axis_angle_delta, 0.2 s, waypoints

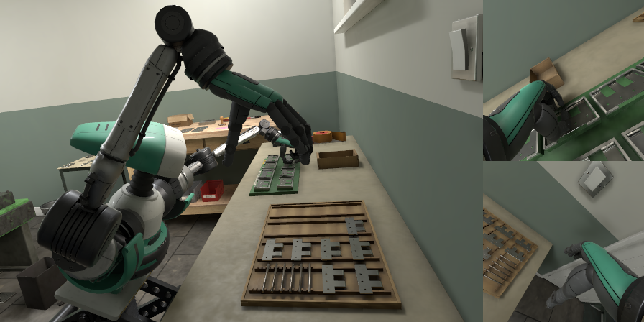R 554 -350 1174, -1 0 -100, 100 0 -1, 96, tips 15 -12 123, 21 106 124, 4 106 125, -13 107 122, -28 104 102. L 548 650 873, 13 -23 -96, -98 9 -15, 3, tips 18 -34 106, 18 -60 108, 7 -44 74, -10 -42 64, -22 -40 58. Base. Camera 621 -866 1304, -19 95 -25, 98 17 -13

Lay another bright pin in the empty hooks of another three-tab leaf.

right position: 0.0 0.0 0.0
left position: 0.3 0.0 0.1; thumb: 0.0 0.0 0.0; index: 0.0 0.0 0.0; middle: 0.0 0.0 0.0; ring: 0.0 0.1 0.1; little: 0.1 0.0 0.1
base: 0.0 0.0 0.0
